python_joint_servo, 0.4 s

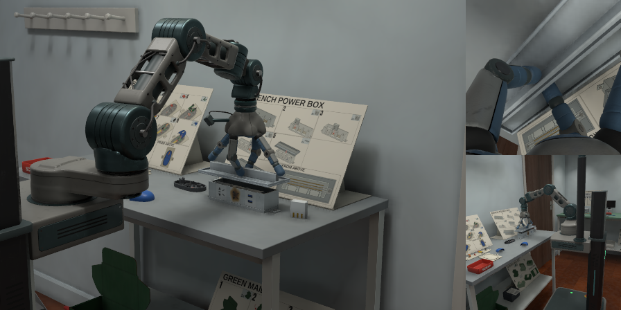R joints 80 -82 39 77 0 64 8, 556 -144 97, 0 0 -100, 100 -9 0, 5, tips 0 -16 157, 123 0 139, 0 8 157, -121 0 141. Torso joints 580. Base. Camera -899 -1204 523, 78 59 -21, 60 -80 0
arm.servo_j([1.390, -1.431, 0.682, 1.344, -0.003, 1.113, 0.133])
arm.gripper.move(0.005)
arm.move_thumb(0.000, -0.016, 0.157)
arm.move_index(0.123, 0.000, 0.139)
arm.move_middle(0.000, 0.008, 0.157)
arm.move_ring(-0.121, 0.000, 0.141)
torso.move(0.580)
base.move(0.000, 0.000, 0.000)

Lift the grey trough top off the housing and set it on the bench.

arm.servo_j([1.411, -1.450, 0.656, 1.370, -0.002, 1.113, 0.130])
arm.gripper.move(0.000)
arm.move_thumb(0.000, 0.018, 0.131)
arm.move_index(0.116, 0.000, 0.145)
arm.move_middle(0.000, -0.039, 0.108)
arm.move_ring(-0.114, 0.000, 0.147)
